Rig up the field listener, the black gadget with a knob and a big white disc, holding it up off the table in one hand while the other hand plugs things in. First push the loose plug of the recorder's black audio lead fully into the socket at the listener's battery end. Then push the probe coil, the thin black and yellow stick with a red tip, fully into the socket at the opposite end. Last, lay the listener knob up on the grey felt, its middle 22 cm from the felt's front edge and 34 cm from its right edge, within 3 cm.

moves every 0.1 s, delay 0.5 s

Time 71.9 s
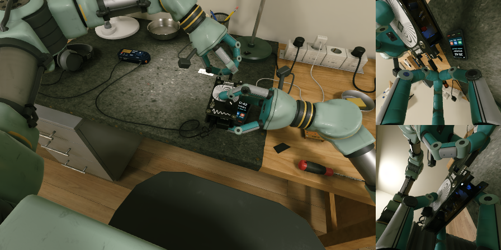C552 R520585335404501528501600500057t500491645i541533646m465532646e610609262 L529586362567571477432571520001t500510633i506496633m493495632e426548344

L497499487
L497499487
R501498500500501500500 L496499486500500500500
L496499485i496504496
L496499485m505504496
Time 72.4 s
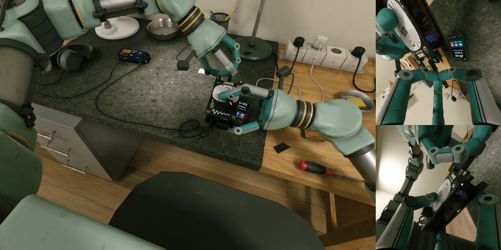C552 R519585334404500528500600500057t500491645i541533646m464532646e610609262 L528586359567571478432571520001t500510633i506496633m493495632e424548343

L497499485m506504496
L498499487t500496497i496505495
L499499489
Lt500495496i495505494m508505494
L500500494
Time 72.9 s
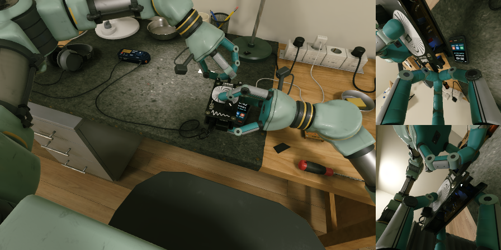C552 R519585334404500528500600499057t500491645i539532646m463532646e610609261 L527586356568571478432571520001t500510633i505495633m492495633e421548343

L500500497t500494496i494506493m509506493
L502500501
L503499505t500493495i492507492m510506492
L504499508
L503499509t500492495i491507491m512507491
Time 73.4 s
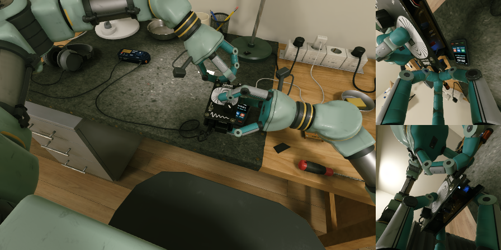C552 R519585333404500528500600499057t500491645i537532646m460533647e610609261 L526586354568570479432571520001t500510632i504495633m492495632e420548342

L503499507t500491494i490508490
L501498505t500492495i491507491m511507492
Lt500491494i490508490m512508490
L500498502t500490493i488509488m513508489
Lm513509488
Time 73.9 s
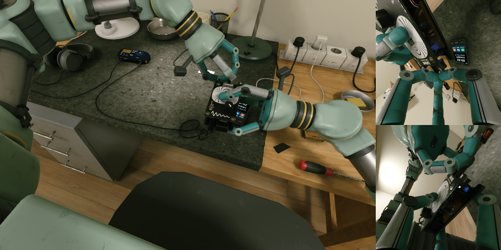C552 R520585335404501529501600500057t500491645i538533646m461532647e610609262 L527586356567571477432571520001t500510632i504495633m493495632e422548343

hold
Lm513508489
Lt500498498i496504495m505504495
Lt500513504i514494504m488494504
Lt500525507i526486507m475487507
Lt500527507i526485507m474486507
R500499499 Li518490504
Lt500507501
